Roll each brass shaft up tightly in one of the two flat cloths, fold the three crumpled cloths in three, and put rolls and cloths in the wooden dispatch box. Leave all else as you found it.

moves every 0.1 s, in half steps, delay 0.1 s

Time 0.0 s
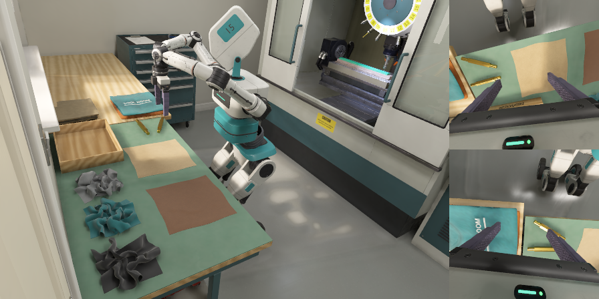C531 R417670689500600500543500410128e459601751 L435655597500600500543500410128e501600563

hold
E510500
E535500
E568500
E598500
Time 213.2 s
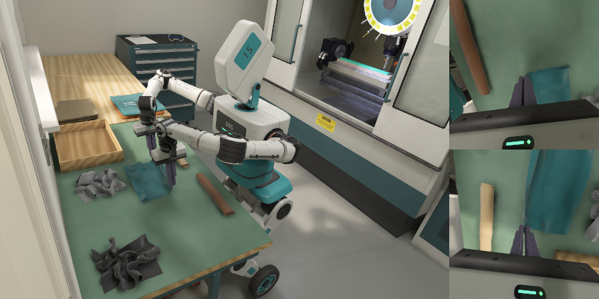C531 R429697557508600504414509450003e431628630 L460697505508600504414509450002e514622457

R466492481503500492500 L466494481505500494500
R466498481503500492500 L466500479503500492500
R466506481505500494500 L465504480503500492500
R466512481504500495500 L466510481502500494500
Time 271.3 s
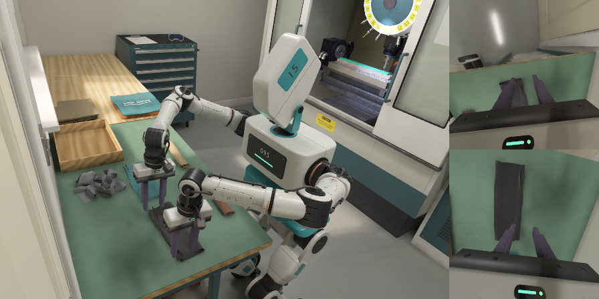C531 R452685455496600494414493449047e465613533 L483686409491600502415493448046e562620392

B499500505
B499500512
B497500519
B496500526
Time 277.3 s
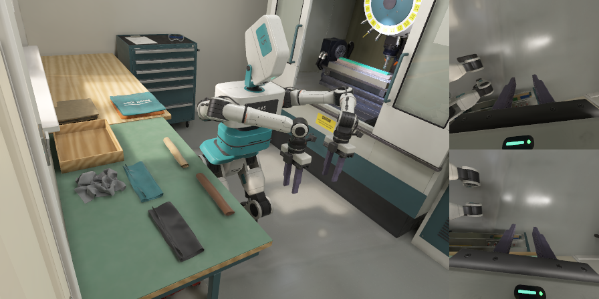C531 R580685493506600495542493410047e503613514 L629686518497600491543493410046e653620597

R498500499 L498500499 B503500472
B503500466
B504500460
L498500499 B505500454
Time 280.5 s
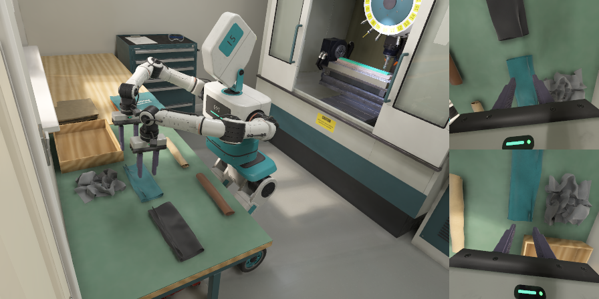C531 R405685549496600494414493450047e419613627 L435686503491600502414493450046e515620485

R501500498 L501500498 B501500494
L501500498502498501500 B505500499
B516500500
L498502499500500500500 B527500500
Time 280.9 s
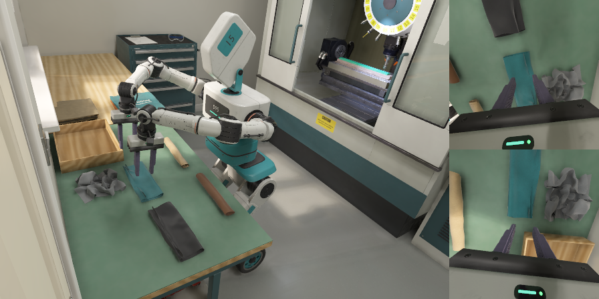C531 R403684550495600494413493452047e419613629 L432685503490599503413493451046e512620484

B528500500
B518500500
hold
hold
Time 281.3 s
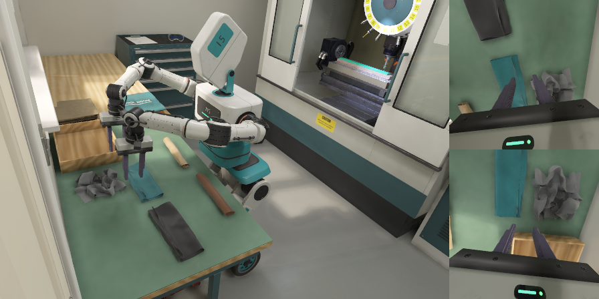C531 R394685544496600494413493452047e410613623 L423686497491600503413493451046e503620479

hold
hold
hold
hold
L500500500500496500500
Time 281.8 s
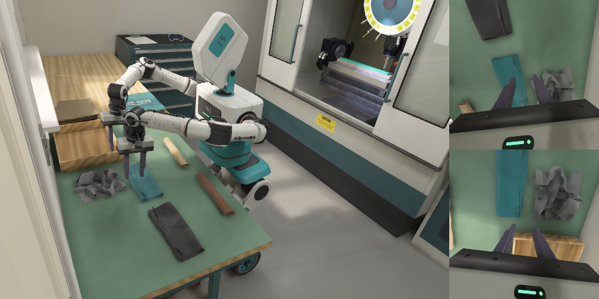C531 R395685545495600494413493452047e411613623 L424686498490599503413493451046e503620479

L497500500501492498500
L497500500501484498500
L494502501501476498500
L493502500501472498500
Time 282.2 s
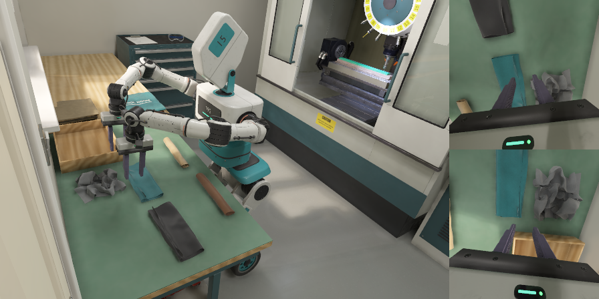C531 R395685545495600494413493452047e411613623 L423686498491600503417494445046e503620479

L492504501502468497497
L492506501502466497500
L492506501502466497500
L492506501501466498500e489492512
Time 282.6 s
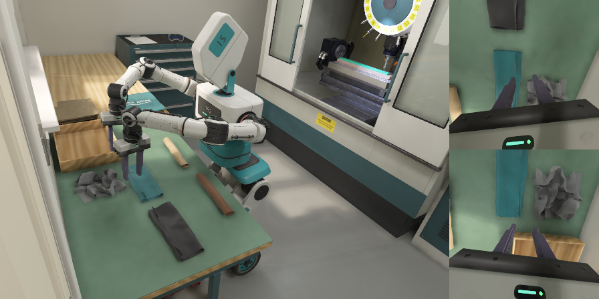C531 R395685545495600494413493452047e411613623 L422687498492600502432496427046e500620481

L490506503501466498500
L489506502502466497500
L489508502502466497500
L489508502501466498500
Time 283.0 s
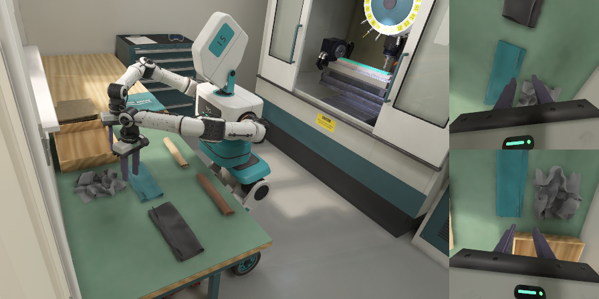C531 R395685545495600494413493452047e411613623 L419688499494600502454499411043e497619484

L490508503501466498500
L489510505502468497497
L488510504502468497500
L488512504500466497500e484502516
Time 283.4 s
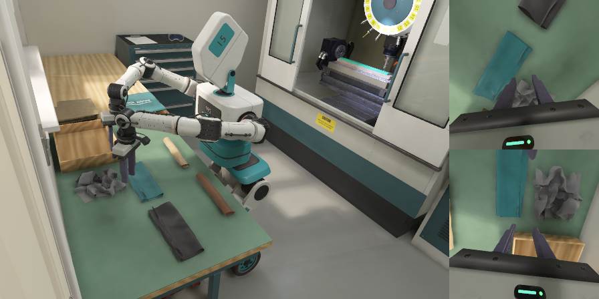C531 R395685545495600494413493452047e411613623 L417690499496600502479501402043e494620486

L487512505500466497496e482500519
L485510504501466498500e483502517
L487514505501466498500
L487516505501466498500
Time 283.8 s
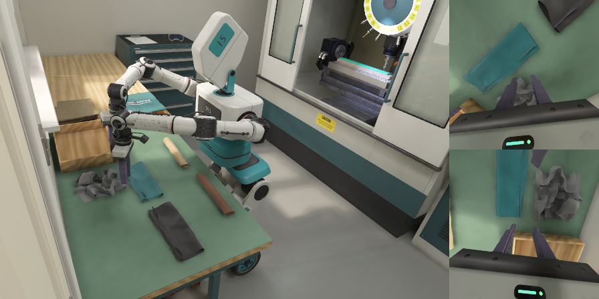C531 R395685545495600494413493452047e411613623 L414692500498600501505501400039e490621490

L487518505501466498500
L487526505500468497500
L488532504500474497500
L493530503500486500500
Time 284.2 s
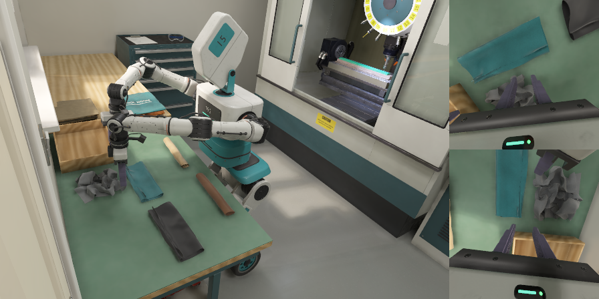C531 R395685545495600494413493452047e411613623 L411697501499600501531502405039e486624494

L497528500
L500526500
L500526500500500500500
L500522500
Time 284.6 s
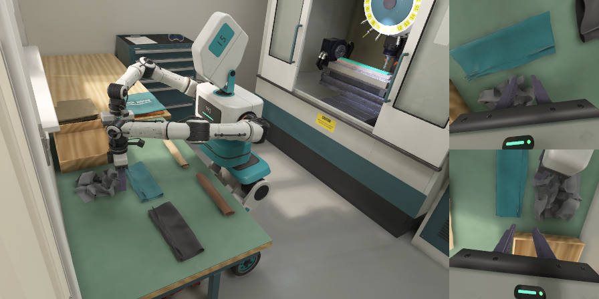C531 R395685545495600494413493452047e411613623 L410703502499600501537501407039e485628494

L500518500e497504500
L501516498e497502500
L500508500e500502500
L500506500500500500497e499500502
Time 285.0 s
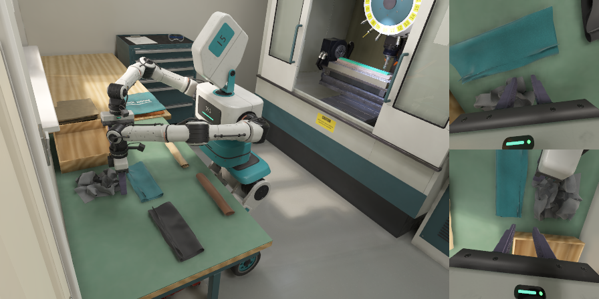C531 R395685545495600494413493452047e411613623 L410708502499600501537501407039e484629494

Le499500502
hold
hold
hold
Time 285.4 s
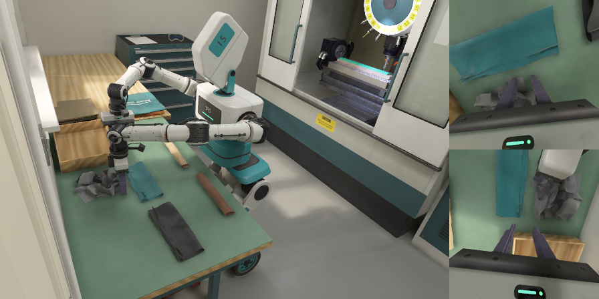C531 R395685545495600494413493452047e411613623 L410708502499600502537502407038e485629494

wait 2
L501502498
L501498498
L501488498500502500500
L500478500500506500503
L500470500500512500500
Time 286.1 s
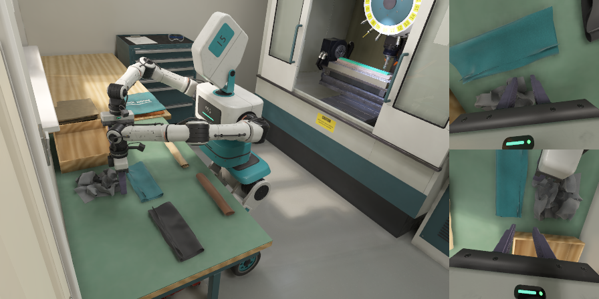C531 R395685545495600494413493452047e411613623 L410707502499600502537502407036e485628494

L499468502500520500504
L500476500497526500500
L499484502497532500500
L499488502497534500500
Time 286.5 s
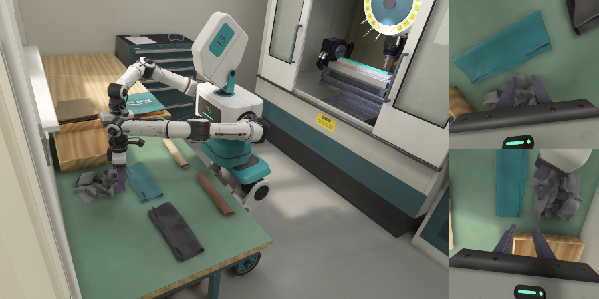C531 R395685545495600494413493452047e411613623 L410701502499600501523501403040e485626494

L499492502497534500503
L499494502497534500500
L500496503500534500500e500494503
L500496500500532500500
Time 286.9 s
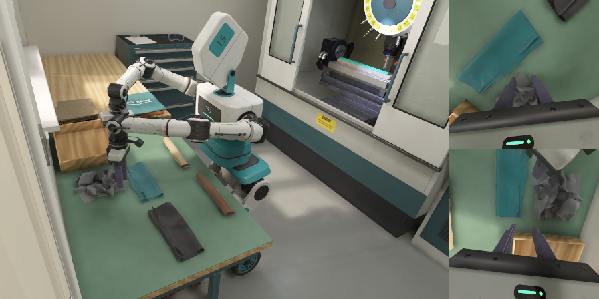C531 R395685545495600494413493452047e411613623 L410698502499600499496499400043e485626494

L499496502497532500500
L499500502498534499500
L499502502500534500503
L499500502500534500500
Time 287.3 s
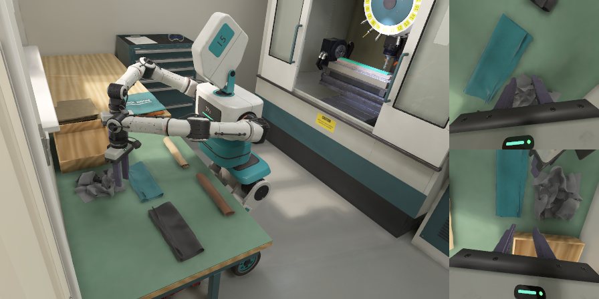C531 R395685545495600494413493452047e411613623 L410698503499600499470499404043e485626495

L500500500500534500500
L499500502500532500500
L499500502500532500504
L500500500498534499500
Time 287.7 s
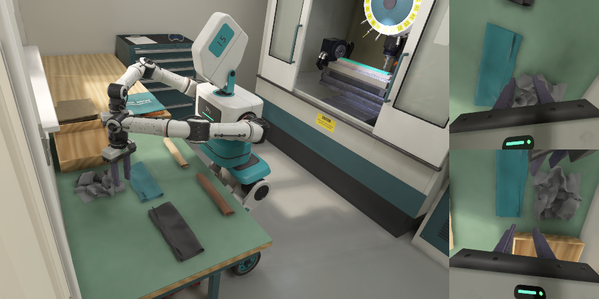C531 R395685545495600494413493452047e411613623 L410698503499600500447499415046e485627494

L500502500498534499500e500496503
L499502502500534500500
L499500502500534500500
L500500500500532500500
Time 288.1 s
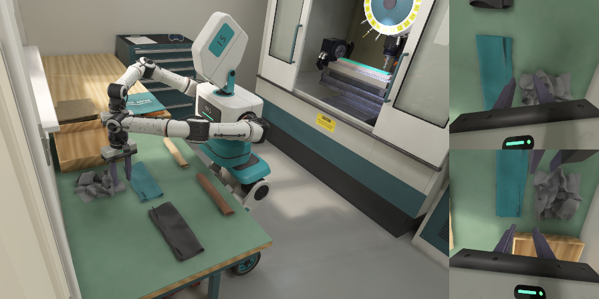C531 R395685545495600494413493452047e411613623 L409698503499600499426499433047e485627494

L500500500500532500500
L499500502500534500500
L497502500500534500500
L499502502500530500500
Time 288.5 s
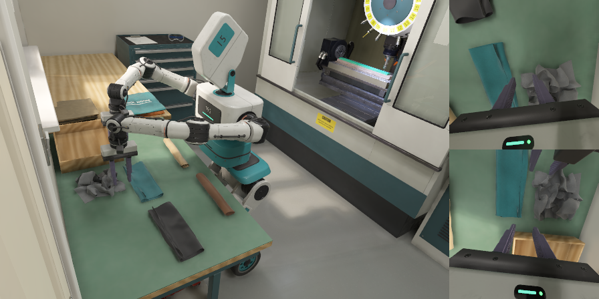C531 R395685545495600494413493452047e411613623 L409698503499600500411499454047e485628494

L499502502500524500500
L500500500500518500500
L500500500500510500500
L500500500500504500500
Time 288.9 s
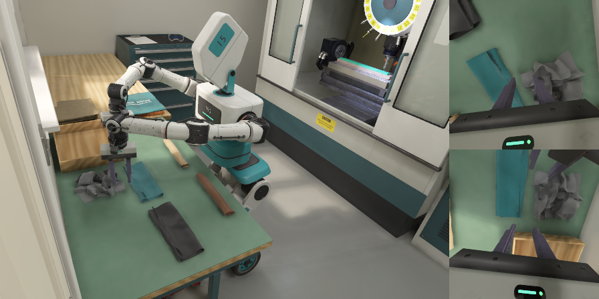C531 R395685545495600494413493452047e411613623 L409698503499600500404499472047e484629494

hold
hold
L500504500500496500500
L500510500499492502497
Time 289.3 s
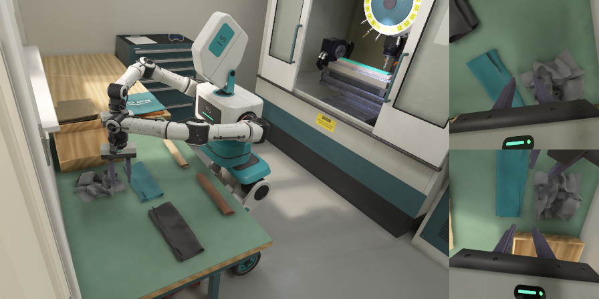C531 R395685545495600494413493452047e411613623 L409698503499600500403499474047e484629494

L497518500499486502500e499498502
L496522499500480500500
L497524500500482500500
L497528500500490500500
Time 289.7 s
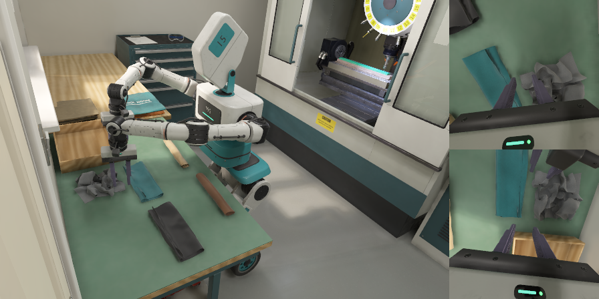C531 R395685545495600494413493452047e411613623 L409702503499600499407498464044e484630494

L500524500500496500500
L500520500
L500518500
L499514502500500500500
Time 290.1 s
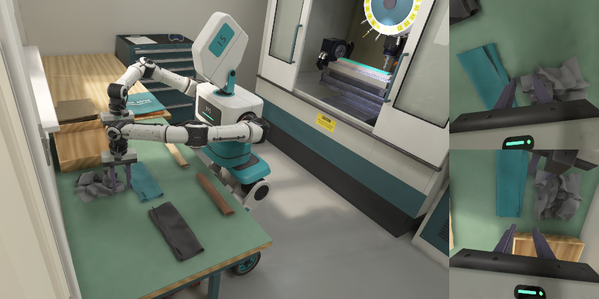C531 R395684545495600494413493452047e411613623 L408706503498600499409498459044e484632494

hold
hold
L502506501
L502506501501500498495
hold
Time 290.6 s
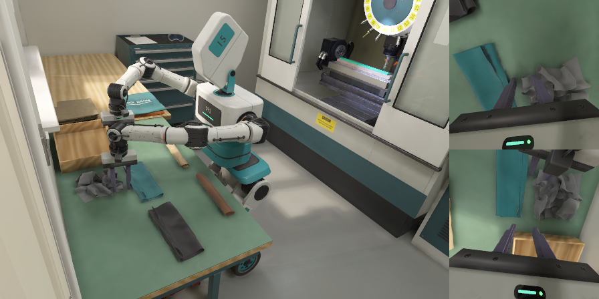C531 R395685545495600494413493452047e411613623 L408708503498600499409497459044e484633494

hold
L503506502501502498500
L503506502
hold
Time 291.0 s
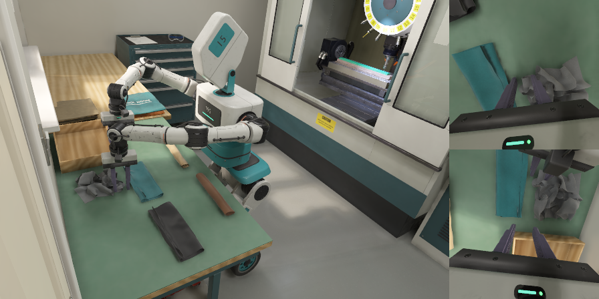C531 R395685545495600494413493452047e411613623 L408708503497600499409497459039e484633494

L500506503501500498495
L499506502
L497506500501502498495
L496506499
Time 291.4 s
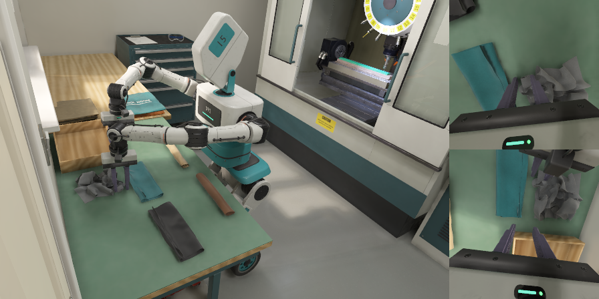C531 R395685545495600494413493452047e411613623 L408708503497600499409497459029e484633494

L496504499500500500495
L496504499
L497504498500500500494
L494504498
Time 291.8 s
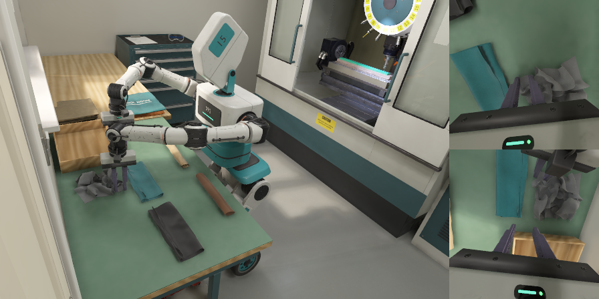C531 R395685545495600494413493452047e411613623 L407708503497600499409496459019e483633494

L496504499500502500495
L495504497
L495504497499500502493
L494506498499500502493
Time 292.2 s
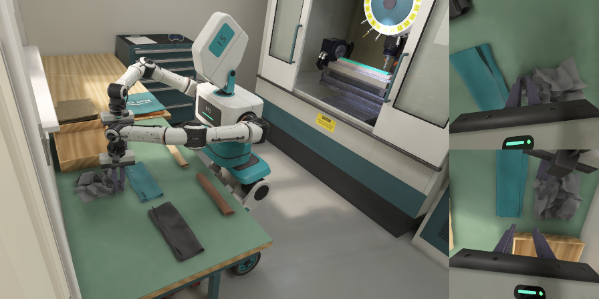C531 R395684545495600494413493452047e411613623 L406708502496600499409496460008e483634495

L493506495499500502500
L492506494
L492506494499500502500
L492506494
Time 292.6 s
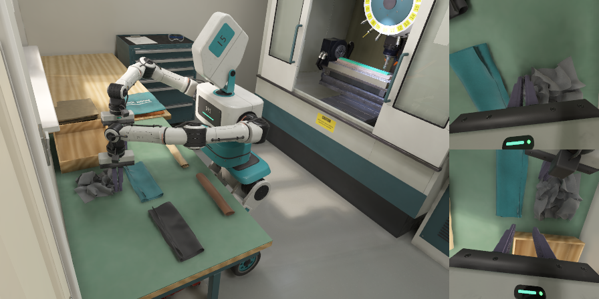C531 R395684545495600494413493452047e411613623 L405708502496600498409495460006e482634496

L493506495499500502500
hold
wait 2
R498502499 L497504498
R497504498 L497500498
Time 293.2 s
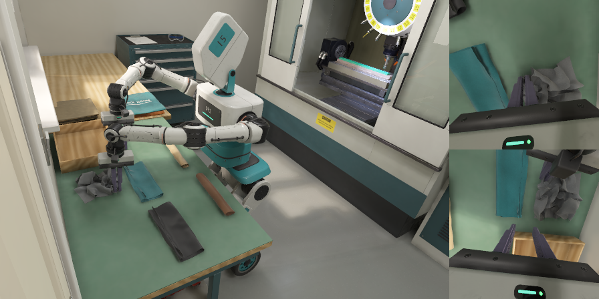C531 R395684545495600494413493452047e411613623 L404708502495600498409494460006e482634496

R495508494 L500496497500498500500
R494510491 L502490497
R493510490 L504486498502498501495
R489514487502500501500 L507486497504498501500
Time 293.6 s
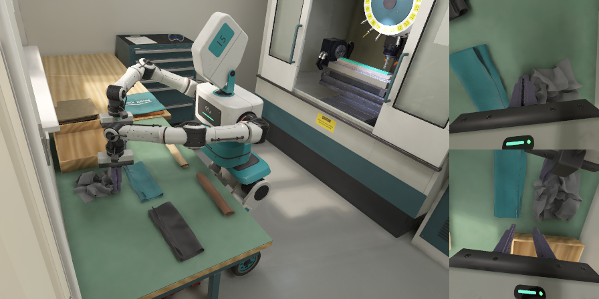C531 R394686543496600494413493452047e410614622 L404706501495600498409494459003e482634496

R486520485 L510486493504496501500
R486522482503500500500 L513486489503496502500
R484522481 L514486488503496502500
R485522480501498498500 L514488488504498501500e516486484
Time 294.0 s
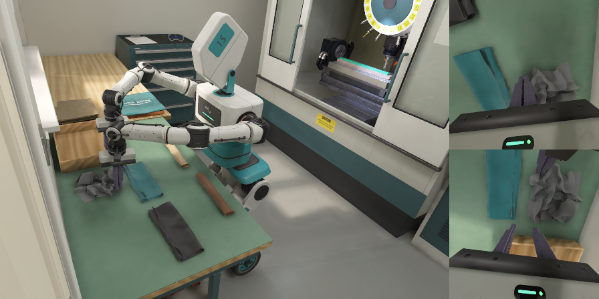C531 R391690540496600496413494451047e411617617 L407703499493600501410494456002e485632492

R485522480501498498500 L515492486504498501500
R487522481504498498500 L516494484503496502500
R487520481 L516494484503496502500
R489518485503500500500 L512496486504498501500
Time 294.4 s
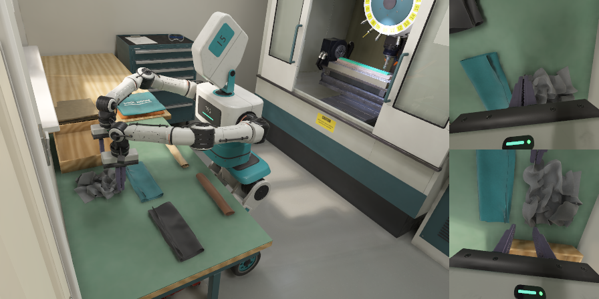C531 R388695536498600498413497450047e412622609 L410701496492600503412494454002e489629488

R491512491 L509498491
R495508494500500500500 L506500495
hold
hold
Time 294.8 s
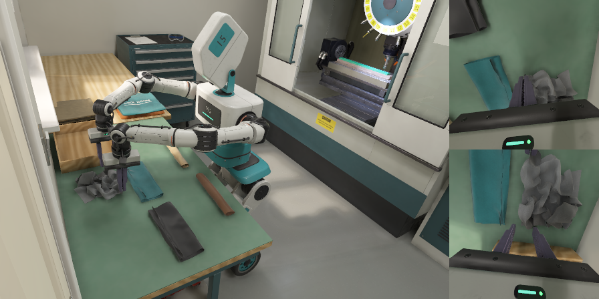C531 R386698534498600499413498450047e413625605 L412701494492600505412495453002e492629485

hold
R498502499
R500506497500500500497
R502514497
R502520497
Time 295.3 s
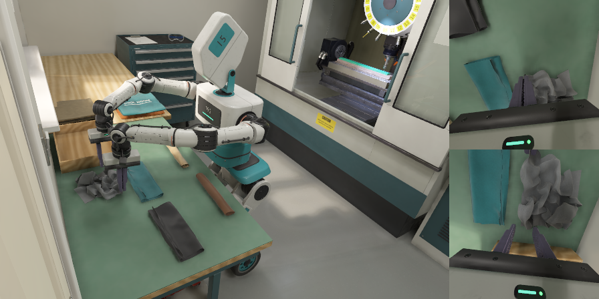C531 R386698533498600499413498450047e413626605 L412701494492600505412495453002e492629485

R502524497
R502526497
R501524498
R500520500
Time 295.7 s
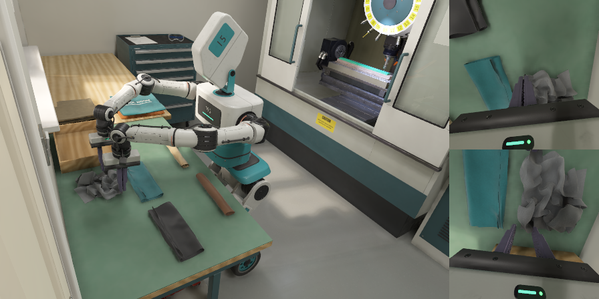C531 R386704533498600499413498450044e413628604 L412701494492600505412495453002e492629485

R499516502
R500514500
R501512498
R501512498
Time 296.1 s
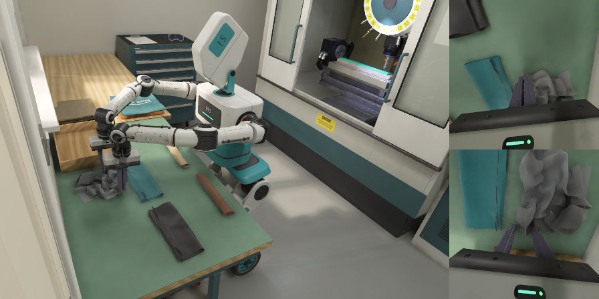C531 R386707533498600499413497450044e412630604 L412701495492600505412495453002e492629485

R500508500
hold
hold
R500504500500500500495
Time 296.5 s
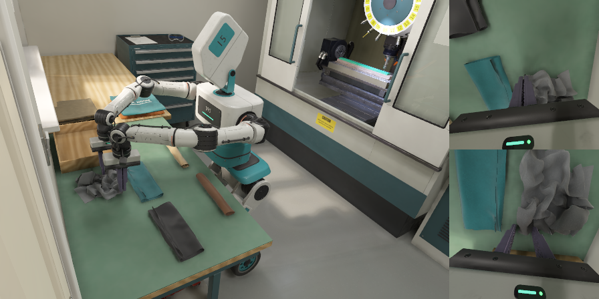C531 R386708533498600499413497450044e412630604 L412701495492600505412495453002e492629485

hold
hold
hold
hold
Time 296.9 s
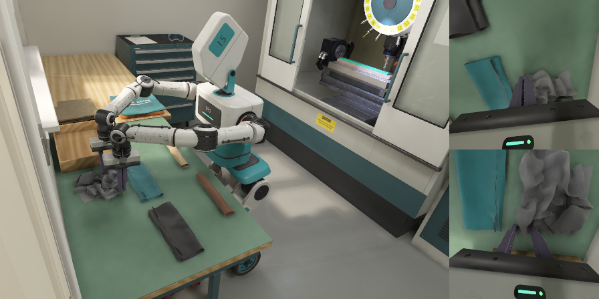C531 R386708532497600498413497450039e412630604 L412701494492600505412495453002e492629485

hold
R502504501501500498495
R500504500
R498504499501498498494
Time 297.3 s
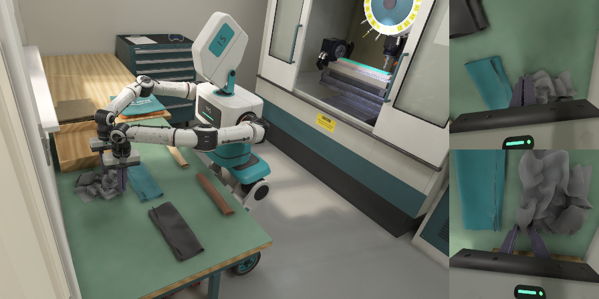C531 R386708532497600498413497450034e412630604 L412701494492600505412495453002e492629485

R497504498
R497504498502500501495
R494504498
R496504499500500500495
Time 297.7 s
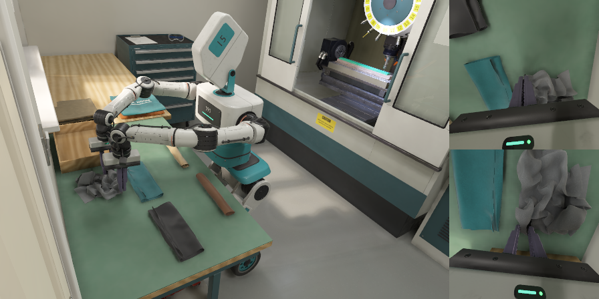C531 R385708532497600498414497450023e412631603 L412701495492600505412495453002e492629485

R495504497
R497504498500500500495
R494504498
R496504499500500500493
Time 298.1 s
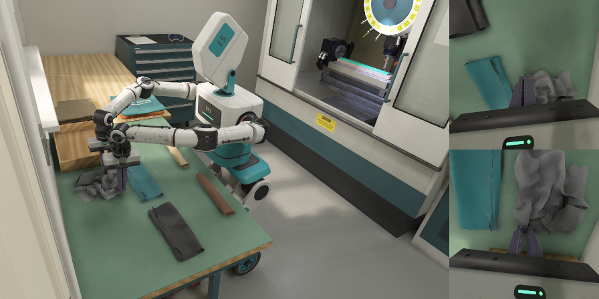C531 R384708531497600498413496450013e413631602 L412701494492600505412495453002e492629485

R495504497499500502493
R495504497500500503495
R492504497500500503495
R492504497499500502495
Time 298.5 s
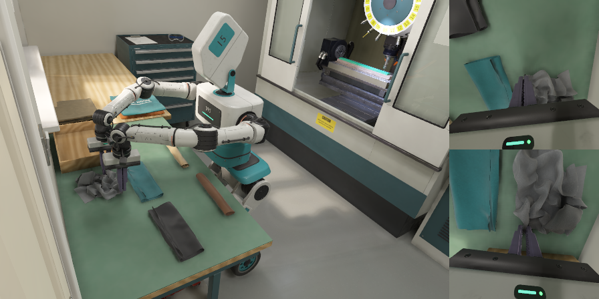C531 R383708531495600498414495450010e413631602 L412701495492600505412495453002e492629485

R492504497
R492504497
hold
hold
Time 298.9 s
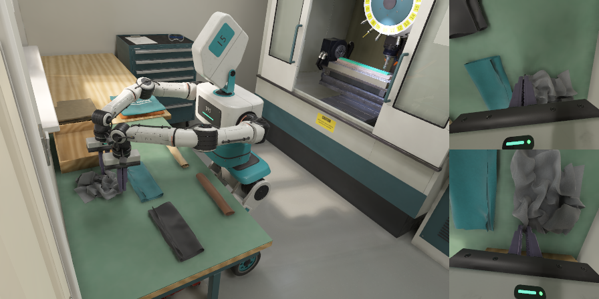C531 R382708530495600497414494450010e413631602 L412701495492600505412495453002e492629485

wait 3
R497500500 L498500499
R498498499
R498496499
R500494500 L500498500
R500492500
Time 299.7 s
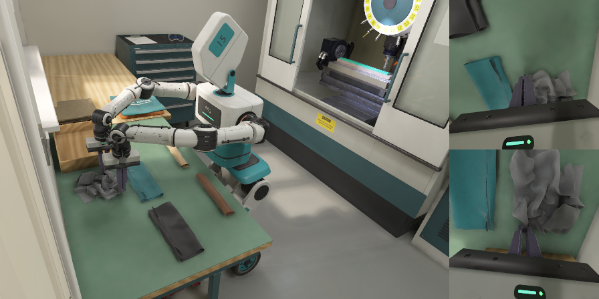C531 R382708530495600497414494450010e413631601 L412701494492600505412495453002e492629485

R500492500 L500498500
R502488501 L501496498
R500482503 L500492497499498502500
R501478506 L500486497497498500500
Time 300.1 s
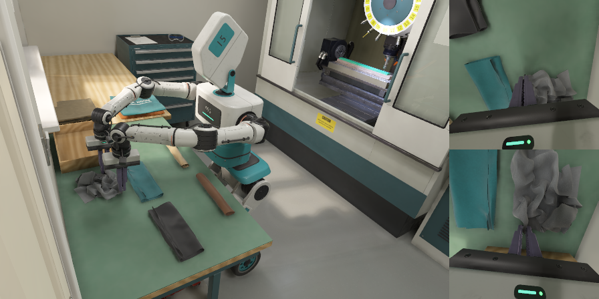C531 R382706530495600497414494450010e413630602 L412700494492600505412495453002e492629485

R501476506 L501484496497498500500
R501476506499500502500 L501484496497498500500
R503474507 L500482493496498499500
R501470508 L501478496
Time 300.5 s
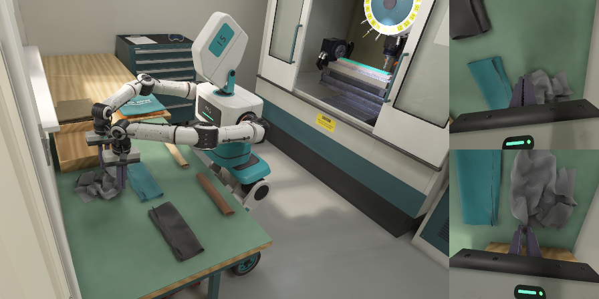C531 R382700531494600496414493450010e413627604 L412697493491600503413493452002e493627485

R502464511 L501474496496498499500
R504458512 L500468493496498499500
R504454512499500502500 L503462492494498498500
R505456511e504468515 L502464494
